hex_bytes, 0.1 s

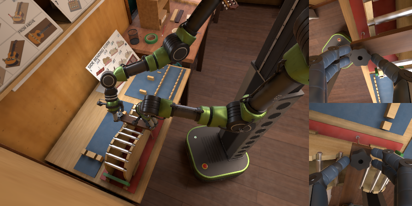R -278 829 496, 0 100 6, 3 -6 100, 38, tips 0 -28 145, 12 27 146, -12 27 146. L -115 828 433, 5 100 -3, -74 6 67, 36, tips 0 27 145, 12 -26 146, -12 -26 146. Base. Camera 1846, -8 83 56, 99 10 0

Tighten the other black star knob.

7FE7FF8047F981A5DFC1C80081A8008007E27FF8007E780080A7FC8008047EE69AC4C8007E37FA8008158008008157FA800800800
